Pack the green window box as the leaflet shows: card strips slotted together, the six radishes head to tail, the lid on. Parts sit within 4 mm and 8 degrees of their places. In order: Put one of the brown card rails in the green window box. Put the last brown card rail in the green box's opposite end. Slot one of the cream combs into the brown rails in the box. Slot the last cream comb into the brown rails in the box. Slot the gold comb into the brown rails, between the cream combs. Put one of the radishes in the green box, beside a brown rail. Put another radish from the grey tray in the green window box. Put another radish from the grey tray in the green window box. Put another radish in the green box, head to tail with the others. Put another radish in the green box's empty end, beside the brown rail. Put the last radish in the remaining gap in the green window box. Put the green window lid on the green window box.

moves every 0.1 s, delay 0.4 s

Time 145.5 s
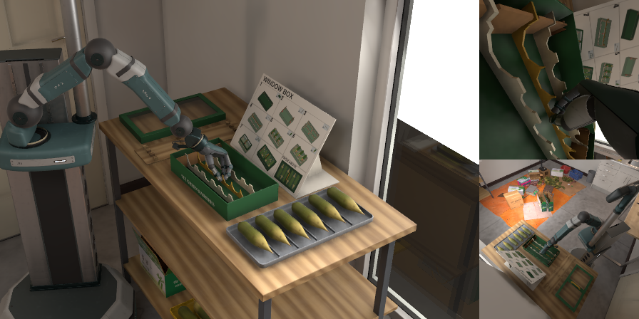C532 R488824740525585454580510560000t516540624i522554625m504553624e394710745

Ri502504501m501505501
Rm501504501
R500497500m501504501
R500492500m502504501
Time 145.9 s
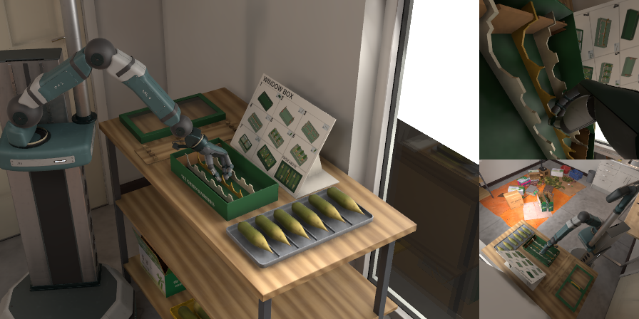C532 R488824740525585454580510560009t516534625i522559625m504558624e394710745

R500485500
R500481500m501500500
R499473499501502500500m500499500
R498462497502503501500
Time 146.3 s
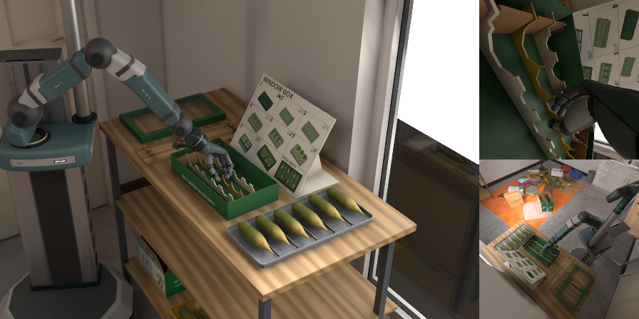C532 R488823740525585454580509560015t515531625i524562626m505561625e394710745

R492462489508511504500
R483473477516524509500
R478485468522535513500
R476491465523539513500
